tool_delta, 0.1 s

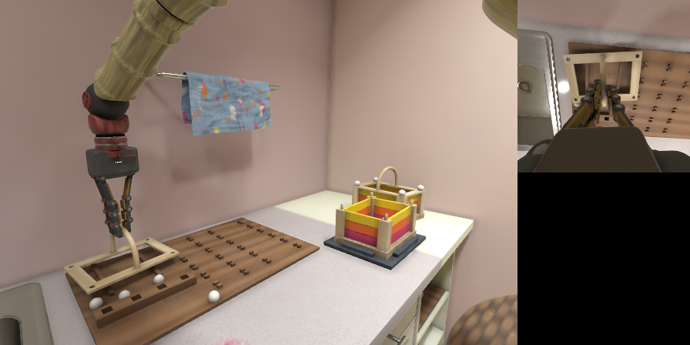R -318 230 589, 0 100 0, 64 0 77, 11. Base. Camera 351, 0 18 98, 100 1 0

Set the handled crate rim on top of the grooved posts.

R473536483500500501489 B500500500
